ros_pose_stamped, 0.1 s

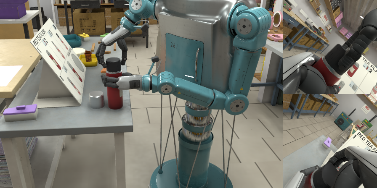R 422 -86 179, 0 0 -100, 84 -54 0, 53, tips 6 12 124, 24 78 125, 6 81 126. L 423 -120 118, 17 -99 -2, -99 -17 0, 19, tips 15 -31 123, 21 -72 124, 4 -59 124. Base. Camera 1007 736 537, -59 -68 -43, -75 66 0
right_pose: {position: {x: 0.4224, y: -0.0862, z: 0.1789}, orientation: {x: 0.878, y: 0.479, z: 0.002, w: 0.002}}
right_gripper: {position: 0.0527}
right_thumb: {thumb_x: 0.0063, thumb_y: 0.0121, thumb_z: 0.1236}
right_index: {index_x: 0.0238, index_y: 0.0782, index_z: 0.1253}
right_middle: {middle_x: 0.0058, middle_y: 0.0814, middle_z: 0.1257}
left_pose: {position: {x: 0.4233, y: -0.1204, z: 0.1183}, orientation: {x: 0.544, y: -0.461, z: 0.537, w: 0.450}}
left_gripper: {position: 0.0190}
left_thumb: {thumb_x: 0.0150, thumb_y: -0.0314, thumb_z: 0.1228}
left_index: {index_x: 0.0209, index_y: -0.0720, index_z: 0.1239}
left_middle: {middle_x: 0.0041, middle_y: -0.0588, middle_z: 0.1236}
base: {forward: 0.0000, left: 0.0000, turn_left: 0.000}

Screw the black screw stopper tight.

right_pose: {position: {x: 0.4226, y: -0.0863, z: 0.1786}, orientation: {x: 0.877, y: 0.480, z: 0.001, w: 0.001}}
right_gripper: {position: 0.0735}
right_thumb: {thumb_x: 0.0133, thumb_y: 0.0021, thumb_z: 0.1246}
right_index: {index_x: 0.0218, index_y: 0.0922, index_z: 0.1253}
right_middle: {middle_x: 0.0049, middle_y: 0.0934, middle_z: 0.1257}
left_pose: {position: {x: 0.4238, y: -0.1205, z: 0.1177}, orientation: {x: 0.544, y: -0.460, z: 0.538, w: 0.451}}
left_gripper: {position: 0.0036}
left_thumb: {thumb_x: 0.0158, thumb_y: -0.0537, thumb_z: 0.1157}
left_index: {index_x: 0.0205, index_y: -0.0652, index_z: 0.1226}
left_middle: {middle_x: 0.0041, middle_y: -0.0498, middle_z: 0.1204}
